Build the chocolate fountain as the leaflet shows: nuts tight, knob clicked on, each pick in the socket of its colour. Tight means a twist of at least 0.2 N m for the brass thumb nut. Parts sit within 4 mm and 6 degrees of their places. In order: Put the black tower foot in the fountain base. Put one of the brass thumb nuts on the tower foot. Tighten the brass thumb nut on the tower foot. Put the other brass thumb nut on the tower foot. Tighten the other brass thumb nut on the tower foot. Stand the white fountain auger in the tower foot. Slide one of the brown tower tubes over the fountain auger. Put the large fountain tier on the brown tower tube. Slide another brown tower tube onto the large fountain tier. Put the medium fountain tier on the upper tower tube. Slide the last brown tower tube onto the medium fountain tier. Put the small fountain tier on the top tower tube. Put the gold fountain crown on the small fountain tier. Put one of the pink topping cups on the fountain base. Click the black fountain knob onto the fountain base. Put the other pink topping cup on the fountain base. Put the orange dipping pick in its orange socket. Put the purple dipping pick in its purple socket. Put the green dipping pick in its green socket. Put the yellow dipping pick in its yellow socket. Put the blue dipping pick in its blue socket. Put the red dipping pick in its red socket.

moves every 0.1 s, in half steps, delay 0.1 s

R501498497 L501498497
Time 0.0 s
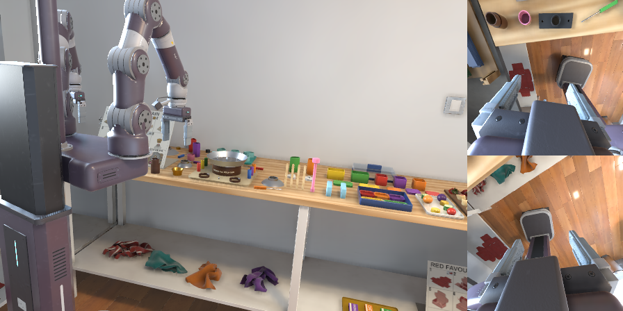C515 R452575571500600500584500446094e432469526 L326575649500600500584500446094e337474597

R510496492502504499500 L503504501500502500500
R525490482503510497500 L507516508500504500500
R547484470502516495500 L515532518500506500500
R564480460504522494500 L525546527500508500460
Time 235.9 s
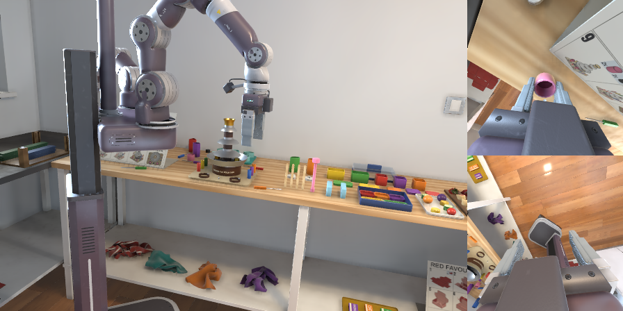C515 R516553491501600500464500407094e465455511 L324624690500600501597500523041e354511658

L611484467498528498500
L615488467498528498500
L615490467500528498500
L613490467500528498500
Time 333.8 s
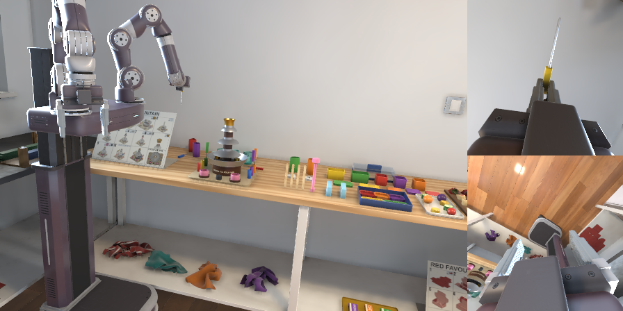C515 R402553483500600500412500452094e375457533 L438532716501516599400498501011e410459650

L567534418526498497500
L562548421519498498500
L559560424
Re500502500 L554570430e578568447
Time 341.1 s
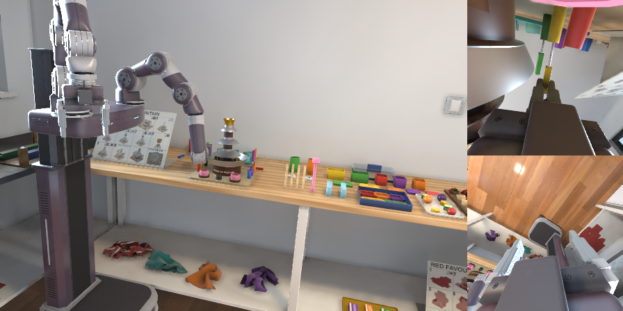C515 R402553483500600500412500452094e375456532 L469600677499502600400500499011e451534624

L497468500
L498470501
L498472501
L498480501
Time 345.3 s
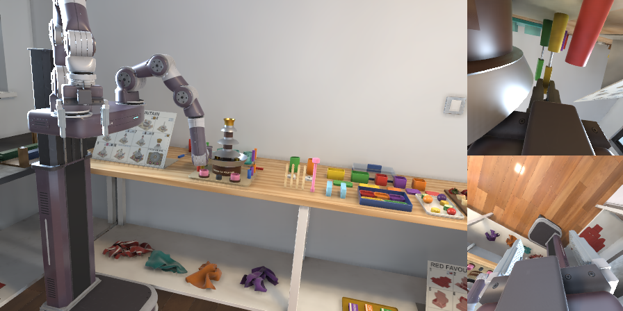C515 R402553483500600500412500452094e375456532 L469604681499500600400500499011e452538627

hold
hold
hold
hold
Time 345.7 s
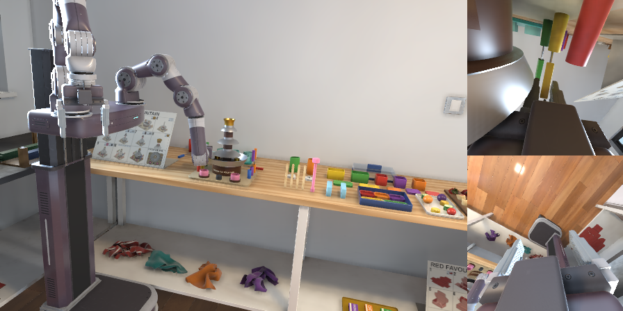C515 R402553483500600500412500452094e375456532 L469604681499500600400500499024e452538627

hold
hold
hold
hold
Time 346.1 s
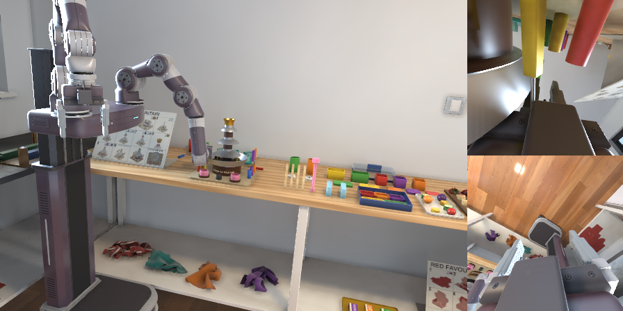C515 R402553483500600500412500452094e375456532 L469604681499500600400500499024e452538627

hold
L498500501500500500476
hold
hold
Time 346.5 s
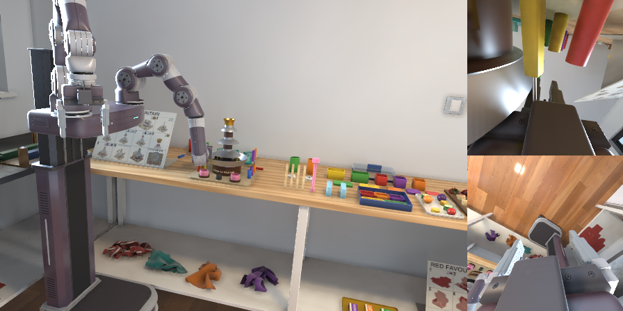C515 R402553483500600500412500452094e375456532 L469604681499500600400500499006e452538627

hold
hold
hold
L496494501
L494488499
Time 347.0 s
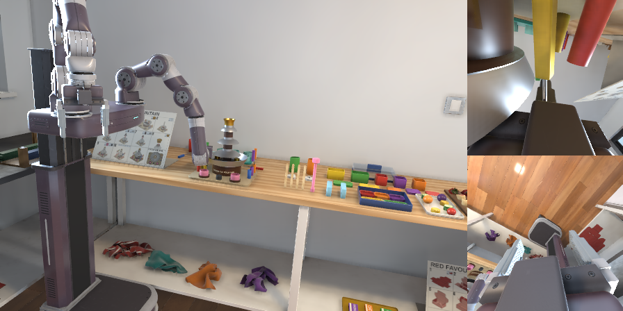C515 R402553483500600500412500452094e375456532 L469604681499500600400501499000e452538627

L494484499
L494486499
L496490501
hold
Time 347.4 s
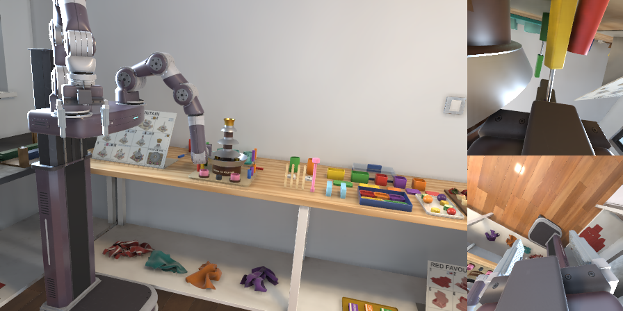C515 R402553483500600500412500452094e375456532 L468602680499500600400500499000e452535627

hold
L498500501
L498500501500500500528
hold
hold
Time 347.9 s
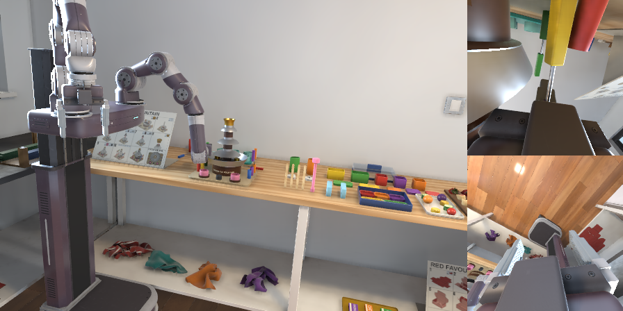C515 R402553483500600500412500452094e375456532 L468601680499500600400500499009e452535627

hold
hold
hold
hold
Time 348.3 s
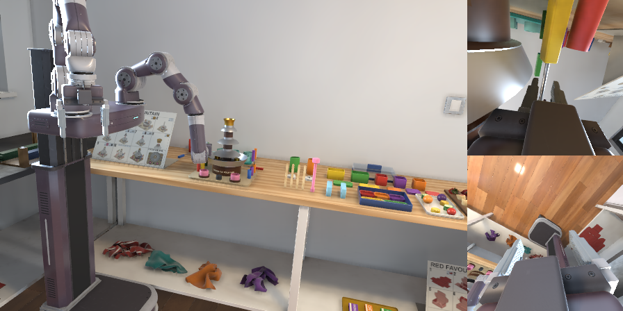C515 R402553483500600500412500452094e375456532 L468601680499500600400500499028e452535627

hold
hold
L500500487
L502502470
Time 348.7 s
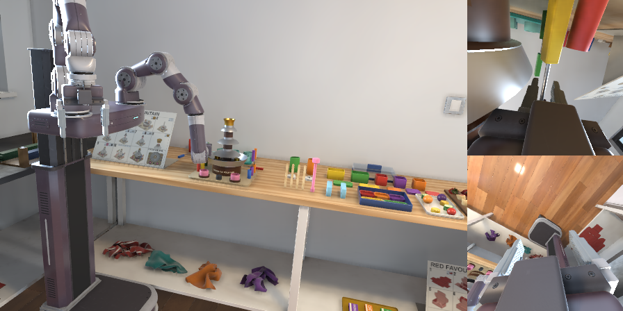C515 R402553483500600500412500452094e375456532 L468601680499500600400500499028e452535627

L504502463
L504502463
L504504466
L504508466
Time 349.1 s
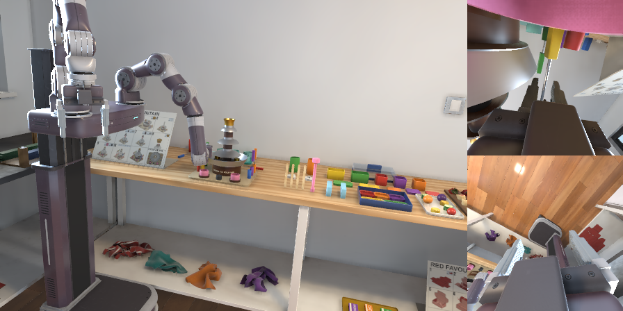C515 R402553483500600500412500452094e375456532 L469602673499500600400500499028e451537622

L504508466
L505508468
L502504480
hold
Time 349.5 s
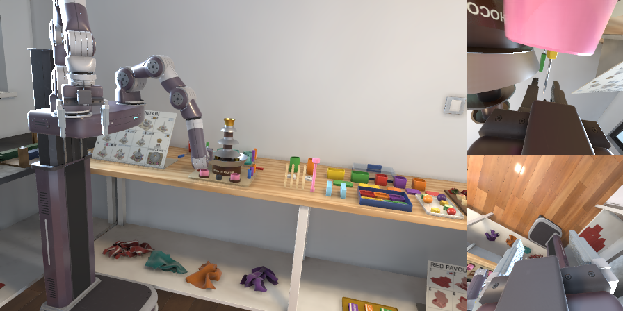C515 R402553483500600500412500452094e375456532 L470603666499500600400500499028e450539617

hold
hold
hold
L498498501502500499472
hold
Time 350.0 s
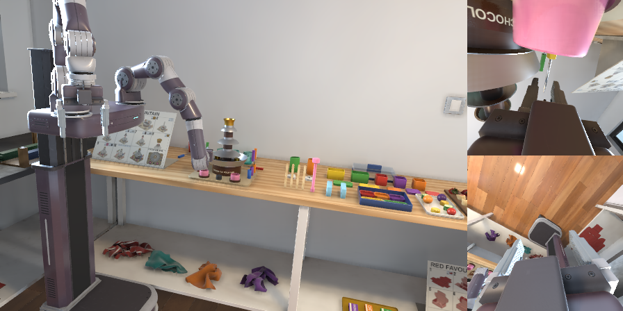C515 R402553483500600500412500452094e375456532 L470604665499500600400500499028e450540616

L498500501500500500500
L500500503
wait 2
L498500501
hold
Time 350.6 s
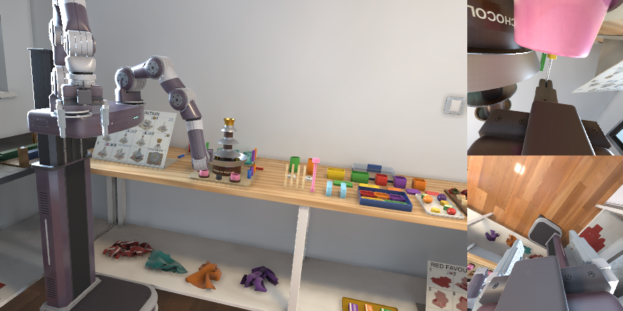C515 R402554483500600500412500452094e375456532 L471604665499500600400500499002e450540616

hold
L498486501
L497470500
L497462500
L496462501
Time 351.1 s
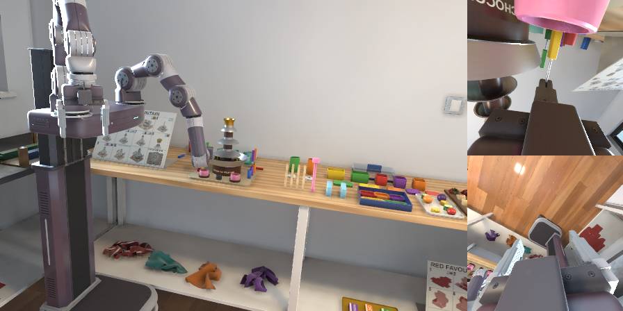C515 R402553483500600500412500452094e375456532 L471600665499500600400500499002e450537616

L497462500
L497462500
L497464500
L497466500
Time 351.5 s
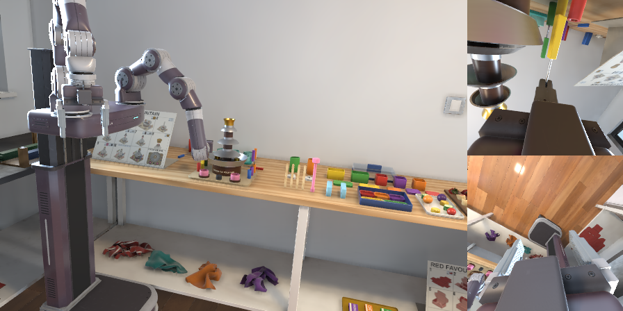C515 R402554483500600500412500452094e375456532 L470592665499500600400500499002e450529616

L496478501
hold
L498498501
hold
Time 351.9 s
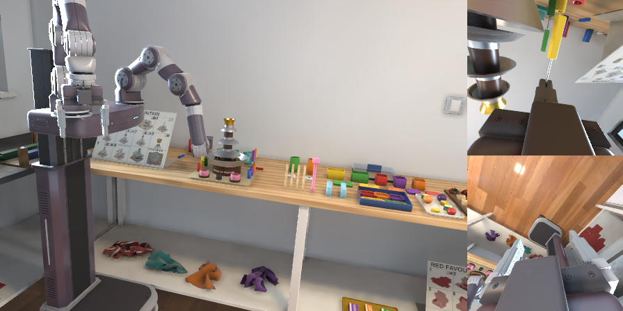C515 R402553483500600500412500452094e375456532 L470589664499500600400500499002e449525616

L498498501
L498488501
L498478504498502504500
L502472512494506512500
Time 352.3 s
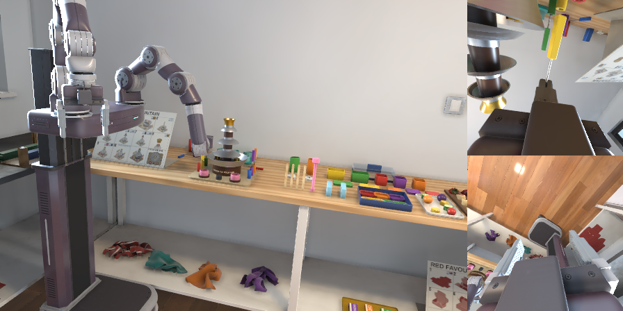C515 R402553483500600500412500452094e375456532 L470587664499500600400500499002e449524616

L505474519490512523500
L509480524488516530500
L509490524488518533500
L508496522488520533500
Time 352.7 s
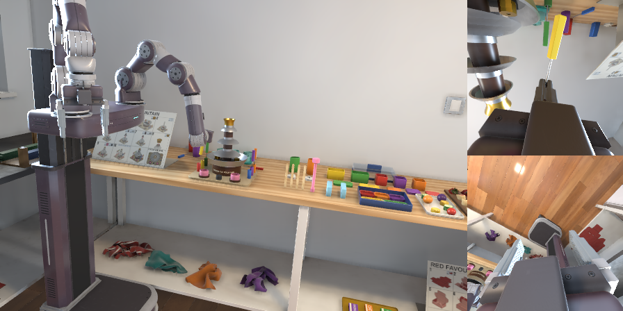C515 R402554483500600500412500452094e375456532 L471583668506506600401485507002e448515618

L509498521488520533500
L508502519490520532500
L508504519490522532500
L507506518490522532500
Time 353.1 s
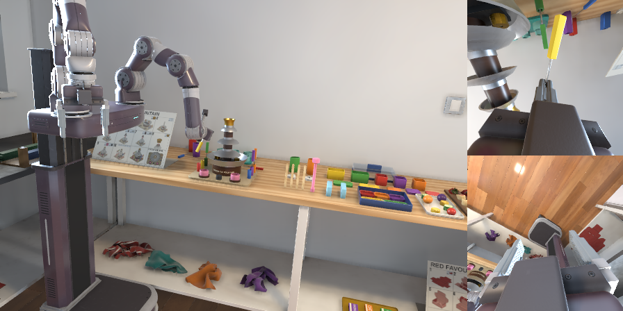C515 R402553483500600500412500452094e375456532 L474583672519519596411461525002e446507622

L507506515492522532500
L504508512492522532500
L503510510492522532500
L503512510492522532500
